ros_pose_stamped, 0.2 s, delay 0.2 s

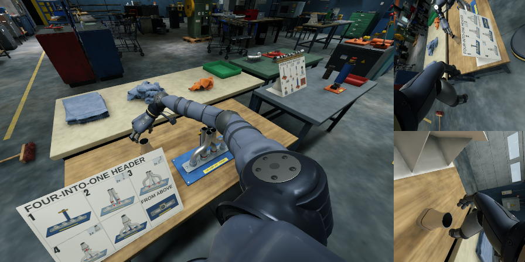R 655 -298 934, 41 0 -91, 1 100 0, 65, tips 15 6 125, 24 87 126, 6 87 125, -10 40 66, -22 39 59. L 561 322 1152, 18 13 -97, -13 99 11, 44, tips 15 -17 124, 24 -76 126, 6 -76 125, -10 -40 66, -22 -39 60. Base. Head -50 42. Camera 105 -64 1448, 48 -57 -67, -77 -64 0
right_pose: {position: {x: 0.6552, y: -0.2984, z: 0.9341}, orientation: {x: 0.006, y: 0.978, z: 0.001, w: 0.210}}
right_gripper: {position: 0.0654}
right_thumb: {thumb_x: 0.0151, thumb_y: 0.0063, thumb_z: 0.1248}
right_index: {index_x: 0.0237, index_y: 0.0867, index_z: 0.1255}
right_middle: {middle_x: 0.0061, middle_y: 0.0867, middle_z: 0.1254}
right_ring: {ring_x: -0.0098, ring_y: 0.0404, ring_z: 0.0656}
right_little: {little_x: -0.0215, little_y: 0.0394, little_z: 0.0594}
left_pose: {position: {x: 0.5606, y: 0.3215, z: 1.1517}, orientation: {x: -0.061, y: 0.992, z: 0.061, w: 0.096}}
left_gripper: {position: 0.0441}
left_thumb: {thumb_x: 0.0148, thumb_y: -0.0170, thumb_z: 0.1242}
left_index: {index_x: 0.0237, index_y: -0.0764, index_z: 0.1257}
left_middle: {middle_x: 0.0058, middle_y: -0.0758, middle_z: 0.1254}
left_ring: {ring_x: -0.0096, ring_y: -0.0405, ring_z: 0.0656}
left_little: {little_x: -0.0216, little_y: -0.0390, little_z: 0.0599}
base: {forward: 0.0000, left: 0.0000, turn_left: 0.000}
head: {pan: -0.873, tilt: 0.733}

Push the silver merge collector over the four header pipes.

right_pose: {position: {x: 0.6610, y: -0.3026, z: 0.9344}, orientation: {x: 0.003, y: 0.978, z: 0.001, w: 0.211}}
right_gripper: {position: 0.0658}
right_thumb: {thumb_x: 0.0151, thumb_y: 0.0061, thumb_z: 0.1248}
right_index: {index_x: 0.0236, index_y: 0.0869, index_z: 0.1255}
right_middle: {middle_x: 0.0061, middle_y: 0.0869, middle_z: 0.1254}
right_ring: {ring_x: -0.0098, ring_y: 0.0404, ring_z: 0.0657}
right_little: {little_x: -0.0214, little_y: 0.0394, little_z: 0.0594}
left_pose: {position: {x: 0.5600, y: 0.3214, z: 1.1520}, orientation: {x: -0.061, y: 0.992, z: 0.061, w: 0.096}}
left_gripper: {position: 0.0442}
left_thumb: {thumb_x: 0.0149, thumb_y: -0.0168, thumb_z: 0.1242}
left_index: {index_x: 0.0238, index_y: -0.0763, index_z: 0.1256}
left_middle: {middle_x: 0.0059, middle_y: -0.0765, middle_z: 0.1255}
left_ring: {ring_x: -0.0097, ring_y: -0.0405, ring_z: 0.0654}
left_little: {little_x: -0.0210, little_y: -0.0388, little_z: 0.0596}
